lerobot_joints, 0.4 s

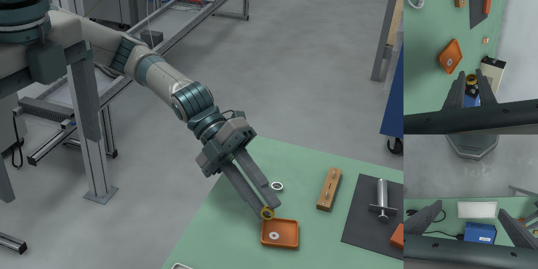R joints 119 9 -98 96 -61 84 -97, 519 55 334, 0 0 -100, 0 100 0, 128. L joints 9 55 -17 113 41 -35 -53, 672 373 75, 85 -29 -44, 50 19 84, 24. Torso joints 691. Camera 931 -216 691, -46 67 -58, 83 56 -1
{"right_j1.pos": 119.4, "right_j2.pos": 9.4, "right_j3.pos": -98.4, "right_j4.pos": 96.0, "right_j5.pos": -61.5, "right_j6.pos": 84.3, "right_j7.pos": -97.0, "right_grip.pos": 100, "left_j1.pos": 9.3, "left_j2.pos": 55.2, "left_j3.pos": -17.3, "left_j4.pos": 113.0, "left_j5.pos": 40.6, "left_j6.pos": -35.2, "left_j7.pos": -53.1, "left_grip.pos": 19, "t1.pos": 690.8}

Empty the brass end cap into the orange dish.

{"right_j1.pos": 119.4, "right_j2.pos": 9.4, "right_j3.pos": -98.4, "right_j4.pos": 96.0, "right_j5.pos": -61.5, "right_j6.pos": 84.3, "right_j7.pos": -97.0, "right_grip.pos": 100, "left_j1.pos": 10.1, "left_j2.pos": 64.3, "left_j3.pos": -28.8, "left_j4.pos": 119.8, "left_j5.pos": 22.2, "left_j6.pos": -30.2, "left_j7.pos": -81.0, "left_grip.pos": 15, "t1.pos": 690.7}
